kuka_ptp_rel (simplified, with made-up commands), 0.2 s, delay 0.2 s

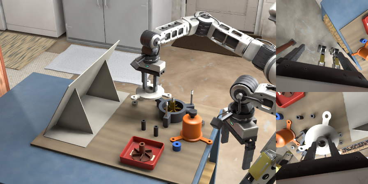R joints 118 50 -113 80 -73 91 -14, 503 -325 158, 1 0 -100, 64 -76 0, 38. L joints 128 44 -108 95 117 -97 49, 434 213 233, 0 0 -100, 0 -100 0, 110. Torso joints 349. Base. Camera 949 947 963, -25 -81 -52, -95 30 -1

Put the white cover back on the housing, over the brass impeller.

R: PTP_REL {A1 1.59, A2 4.28, A3 1.94, A4 9.09, A5 0.29, A6 1.69, A7 -6.37}
R: GRIP(0.0)
L: PTP_REL {A1 -0.03, A2 -0.08, A3 0.00, A4 -0.08, A5 0.01, A6 0.00, A7 0.00}
